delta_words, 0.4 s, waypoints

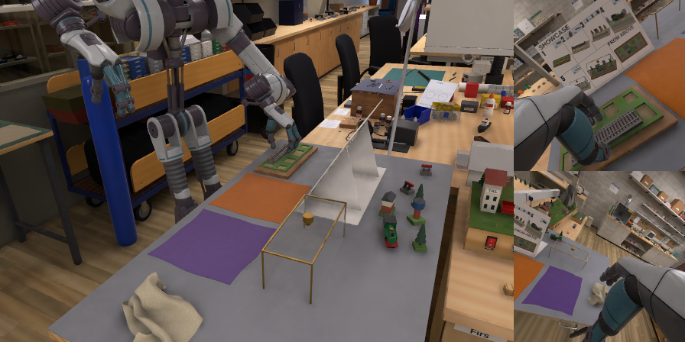R -361 252 929, 0 100 0, 75 0 -66, 119, tips 21 -14 152, 30 130 154, 6 130 155. L 78 597 1450, -1 100 0, -87 -1 50, 51, tips 21 -22 153, 30 -94 155, 6 -94 154. Base. Camera 1506, -1 44 90, 100 3 0

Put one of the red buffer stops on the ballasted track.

L up 26 open 2t500500500i500499500m500499500 B500500500
